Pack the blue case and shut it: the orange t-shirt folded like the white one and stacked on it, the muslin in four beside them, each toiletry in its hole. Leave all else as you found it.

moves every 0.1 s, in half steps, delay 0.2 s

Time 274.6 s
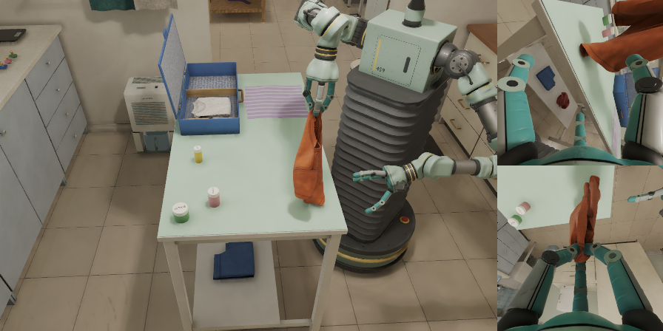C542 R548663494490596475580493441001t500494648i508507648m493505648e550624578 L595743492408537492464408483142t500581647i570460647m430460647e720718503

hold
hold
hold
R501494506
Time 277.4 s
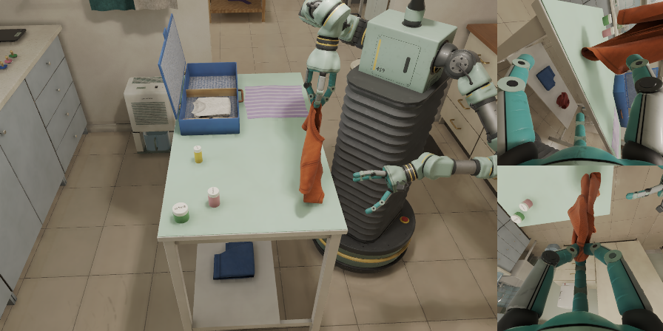C542 R548657494490596474580493441001t500494648i508507648m493505648e553621578 L595743492408537492464408483142t500581647i570460647m430460647e720718503

hold
R502482508
R502474508
R503472507
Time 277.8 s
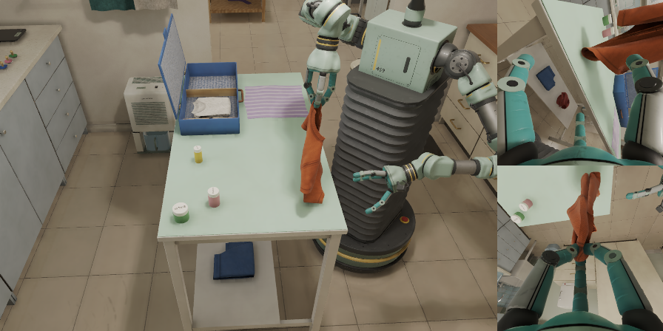C542 R548657494490596474580492441001t500494648i508507648m493505648e553621578 L595743492408537492464408483142t500581647i570460647m430460647e720718503

hold
hold
hold
hold
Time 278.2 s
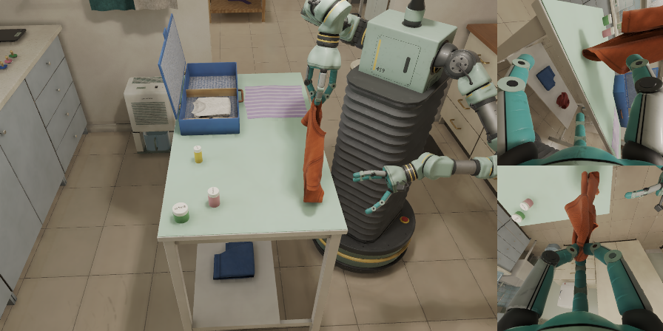C542 R548654494490596474580492441001t500494648i508507648m493505648e555620577 L595743492408537492464408483142t500581647i570460647m430460647e720718503

hold
hold
hold
hold
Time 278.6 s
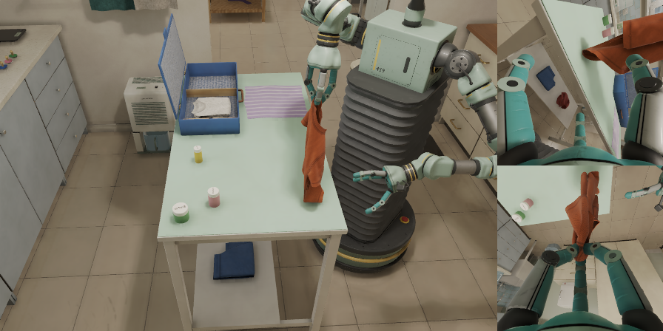C542 R548654494490596474580493441001t500494648i508507648m493505648e555620577 L595743492408537492464408483142t500581647i570460647m430460647e720718503

hold
hold
hold
hold
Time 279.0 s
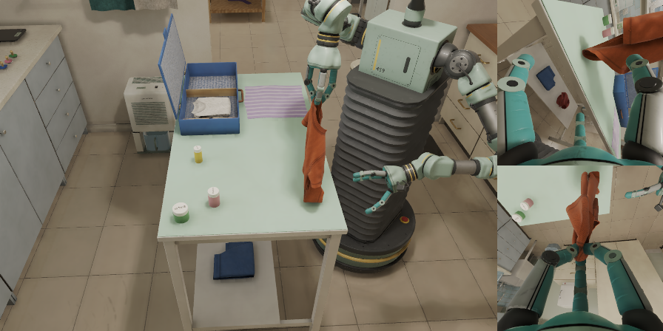C542 R548654494490596474580493441001t500494648i508507648m493505648e555620577 L595743492408537492464408483142t500581647i570460647m430460647e720718503

hold
hold
hold
hold
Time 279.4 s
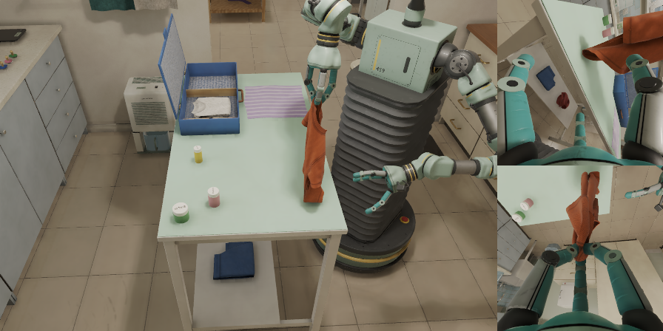C542 R548654494490596474580493441001t500494648i508507648m493505648e555620577 L595743492408537492464408483142t500581647i570460647m430460647e720718503

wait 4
R502482508
R502474508
R502474508
R502478508
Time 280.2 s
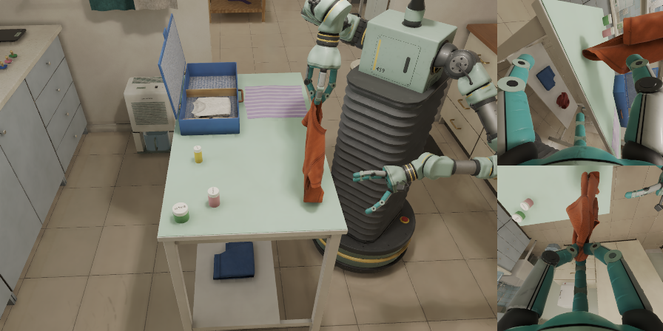C542 R548654494490596474580492441001t500494648i508507648m493505648e555619577 L595743492408537492464408483142t500581647i570460647m430460647e720718503

hold
hold
hold
hold
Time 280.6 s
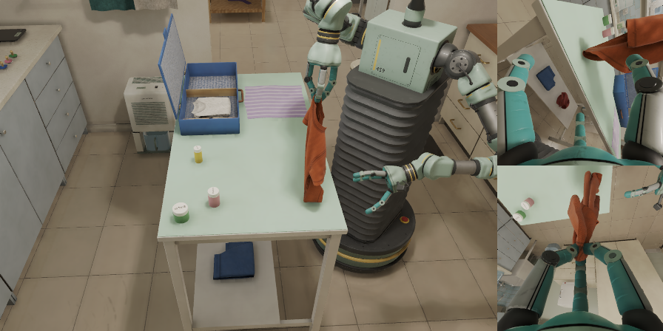C542 R548652494490596474580493441001t500494648i508507648m493505648e557619577 L595744492408537492464408483142t500581647i570460647m430460647e720718503

hold
hold
R502480508
R502470508
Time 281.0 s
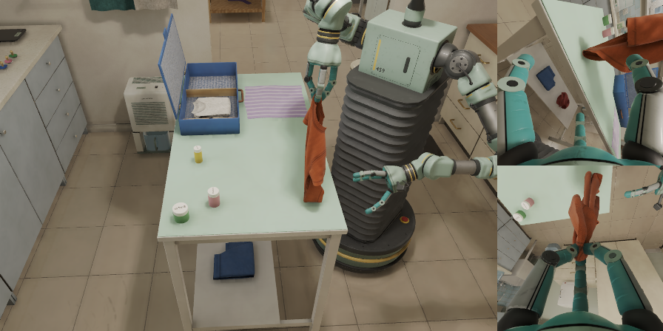C542 R548652494490596474580493441001t500494648i508507648m493505648e557618577 L595743492408537492464408483142t500581647i570460647m430460647e720718503

hold
R504476509
hold
hold
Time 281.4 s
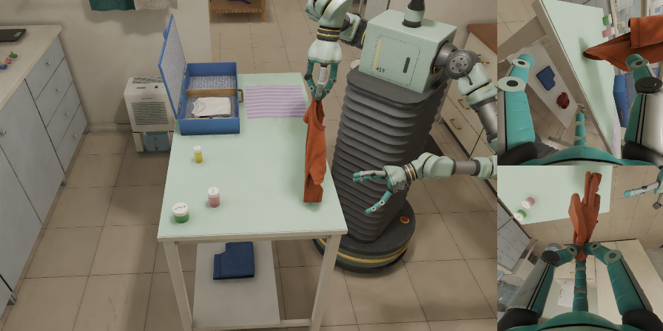C542 R547650494490596474580493441001t500494648i508507648m493505648e559618576 L595744492408537492464408483142t500581647i570460647m430460647e720718503

hold
hold
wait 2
R503478511
R503470511
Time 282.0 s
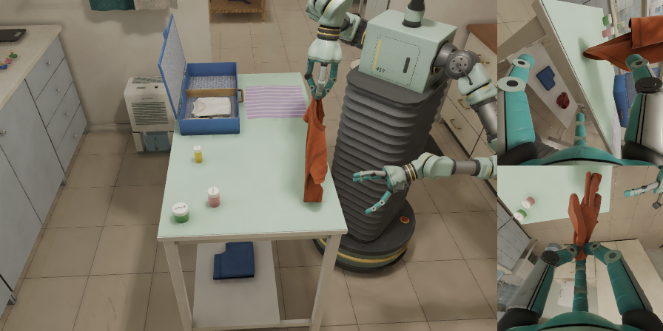C542 R547649494490596474580493441001t500494648i508507648m493505648e559618576 L595744492408537492464408483142t500581647i570460647m430460647e720718503

R503470511
R504476512
hold
hold
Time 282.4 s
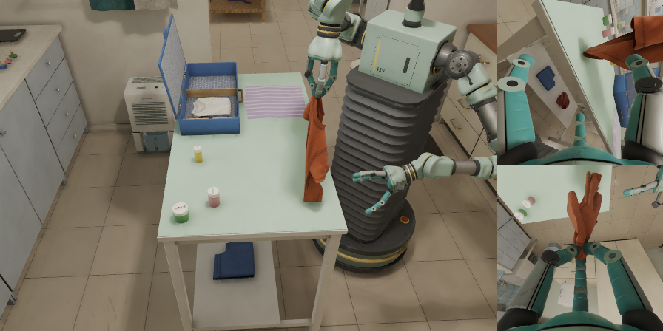C542 R547648493490596474580493441001t500494648i509507648m493505648e561617575 L595744492408537492464408483142t500581647i570460647m430460647e720718503

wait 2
R505476515
hold
L501492503502498501500t500492500i493504500m507504500
L499488502506498501500t500488500i490505500m510506500
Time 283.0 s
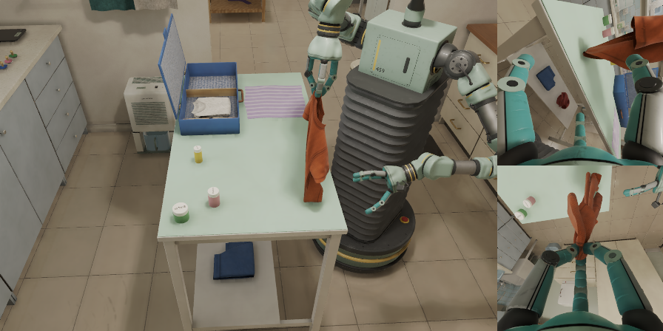C542 R547647494490596474580493441001t500494648i509507648m493505648e561617575 L595744492408537492464408483142t500581647i570460647m430460647e720718504

R504486512 L497482498510498504500t500489500i490505500m510506500e490488486
L493478496512496503500t500492500i491505500m509505500e489486484
L490476494514496504500t500494500i497502500m503502500e486488484
L487474494516496505500t500496500i497502500m503502500
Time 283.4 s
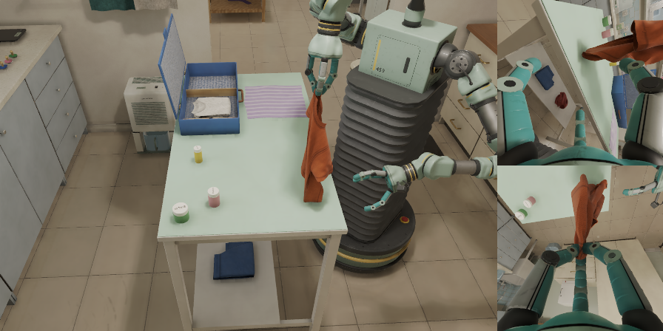C542 R547646494490596474580492441001t500494648i509506648m493506649e562616575 L594743492407537492465408480123t500570647i561465647m440466647e719718503

L483472494517496506500t500503500i495503500m505503500
L479472492520494505500t500491501i479512500m521512500
L474472493522494507500t500499500i499500500m501500500
L469472493524494508500t500499499m495497499
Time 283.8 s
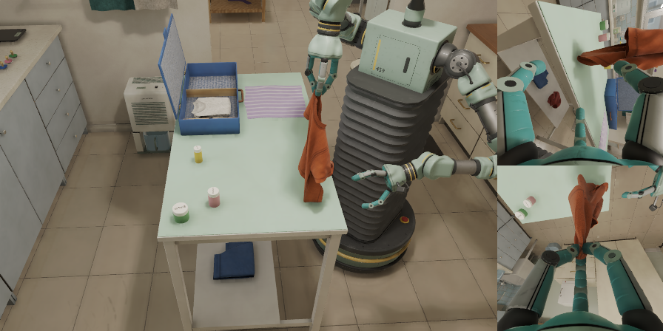C542 R547646494490596474580493441001t500495648i509506648m493506649e562616575 L592739490407535493468410471112t500565647i555468647m445469647e718716501

L465476495524494508500m490494499
Ri471482476 L463478496524492508500
L459482498524492508500
L456488499522494507500
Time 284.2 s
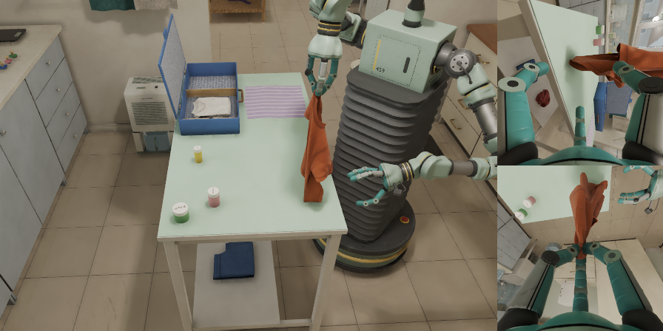C542 R547646494490596474580493441001t500495648i509506648m493506649e562616575 L588735488406533495472413459107t500563647i553469647m448470647e713718500

L452492501516496505500
L448494500
L442496502
L438496501
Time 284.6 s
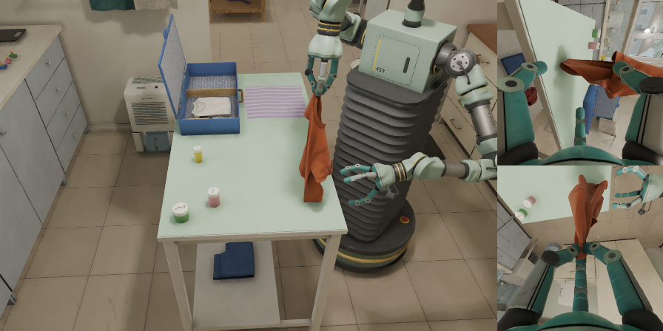C542 R547646494490596474580493441001t500495648i509507648m493506649e562616575 L580734487405530495477418447109t500563647i554469647m446469647e706721500

L444494503
hold
L485496505
hold
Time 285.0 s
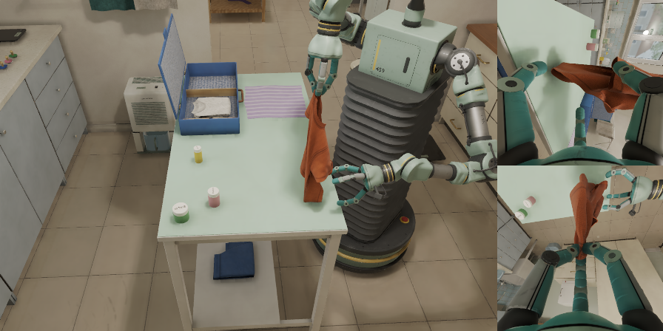C542 R547646494490596474580493441001t500495648i509507648m493506649e562616575 L571734486404529495478419446109t500563647i554469647m446469646e696724500

hold
hold
hold
hold
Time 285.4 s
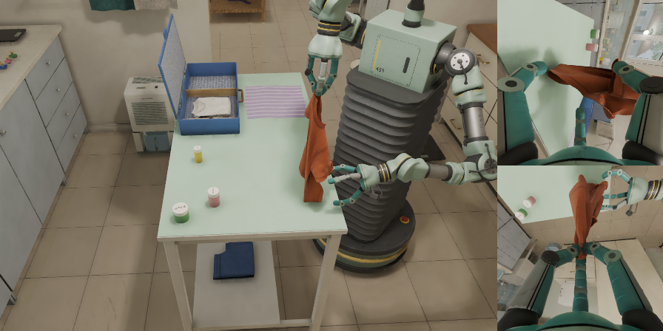C542 R547646494490596474580493441001t500495648i509507648m493506649e562616575 L569734486405529495478419446109t500563647i554469647m446469646e694724500

Rm529482475
L503494507
hold
hold
hold
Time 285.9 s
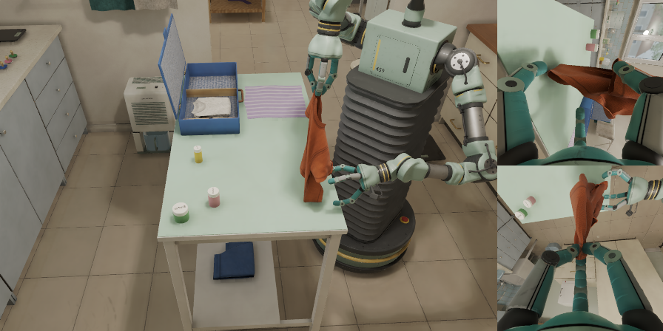C542 R547646494490596474580492441001t500495648i509507648m493506649e562616575 L568734487405529495478419446109t500563647i554469647m446469646e694724500

hold
hold
hold
hold
hold
hold
hold
hold
hold
hold
hold
hold
hold
Rt500524484
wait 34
L490496505
L475496506
L462498504
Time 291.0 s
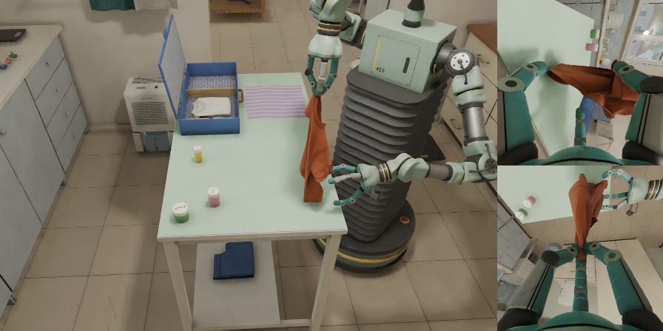C542 R547646494490596474580493441001t500495648i509507648m493506649e562616575 L569734487405529495478419446109t500563647i554469647m446469646e695724500

L452498505e445498494
L446498504
L440498502
L437498503
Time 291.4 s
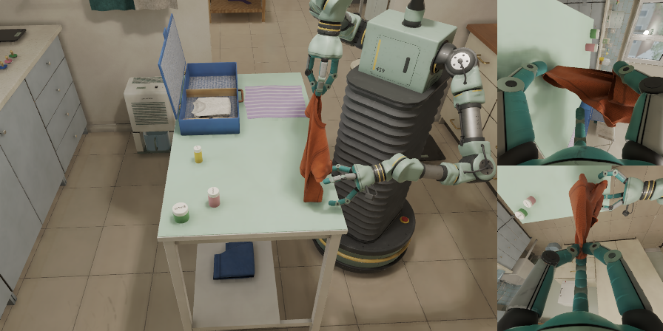C542 R547646494490596474580493441001t500495648i509507648m493506649e562616575 L564734486405529495478419446109t500563647i554469647m446469646e689725500

L437498503
L440498505
L444498503
L450498504
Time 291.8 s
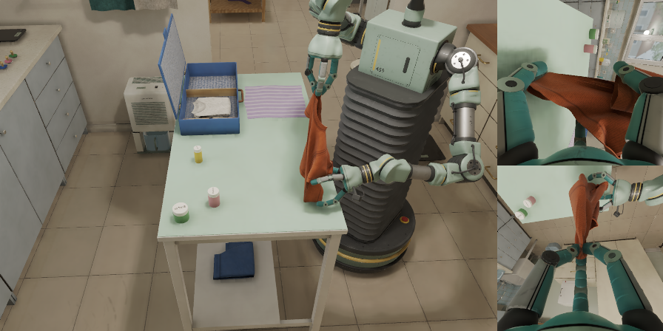C542 R547646494490596474580493441001t500495648i509507648m493506649e562616575 L553735486404529495478419446109t500563647i554469647m446469646e679725500

L460496503
L474496505
hold
hold
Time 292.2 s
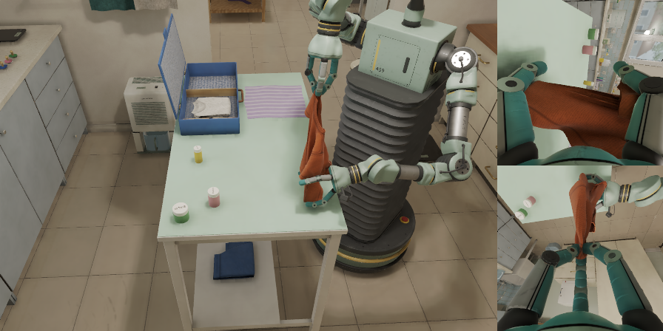C542 R547646494490596474580493441001t500495648i509507648m493506649e562616575 L545735486404529496478419446109t500563647i554469647m446469646e671724501

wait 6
Lt500495500m502501500
Lt500492500i497502499m505503500
hold
Lt500498500i496502500m505503500
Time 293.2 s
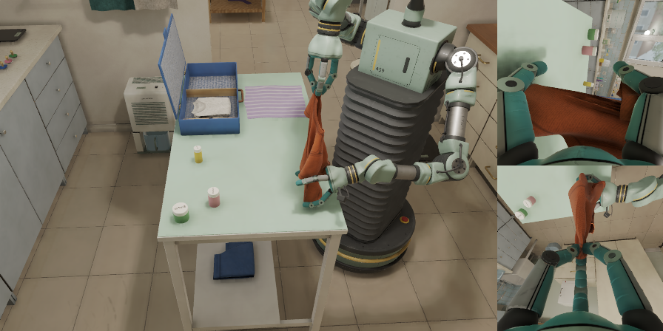C542 R547646494490596474580493441001t500495648i509507648m493506649e562616575 L543735486405529495478419446108t500562647i554469647m446469646e669724501

Li495503500m505503500
Li495503500m505503500
Lt500498500i496503500m505503500
Lt500497500i495503500m505503500
